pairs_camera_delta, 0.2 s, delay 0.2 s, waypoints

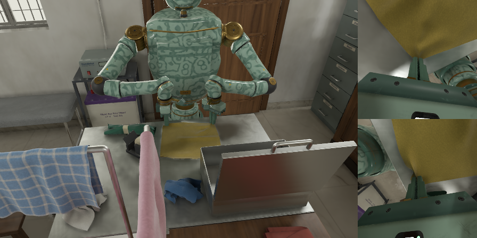R -62 20 1243, 3 81 58, 3 58 -81, 3. L 172 12 1245, 4 81 59, -74 -37 56, 2. Base. Camera 769, -3 -81 -59

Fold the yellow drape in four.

R: position x=-1 y=-9 z=-10 rotation rx=+0.2 ry=+0.4 rz=+0.1 grip=+2 | L: position x=+0 y=+0 z=+0 rotation rx=+0.0 ry=+0.0 rz=+0.0 grip=+1 | base forward=+0 left=+0 turn_left=+0.0
